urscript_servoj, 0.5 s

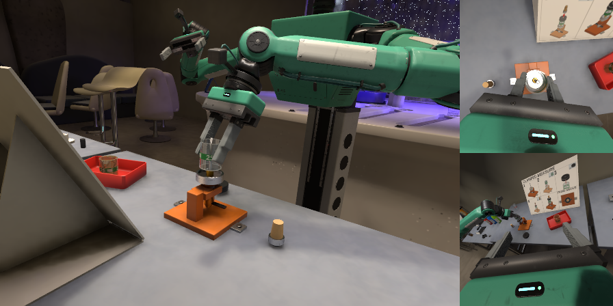R joints 48 61 -36 136 59 -50 -135, 537 -165 324, 69 63 -36, 57 -77 -28, 110. L joints 73 46 -75 97 -124 75 52, 714 263 129, 48 1 -87, 3 -100 0, 41. Torso joints 634. Camera 1006 665 275, -62 -74 -28, -78 63 6
servoj([0.8377, 1.0725, -0.6330, 2.3807, 1.0347, -0.8710, -2.3598]) # right
rq_move(0) # right
servoj([1.2656, 0.8038, -1.3003, 1.6870, -2.1707, 1.3172, 0.9162]) # left
rq_move(159) # left
set_torso([0.634])

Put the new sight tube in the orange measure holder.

servoj([1.2587, 0.8039, -1.3019, 1.6838, -2.1760, 1.3098, 0.9158]) # left
rq_move(171) # left
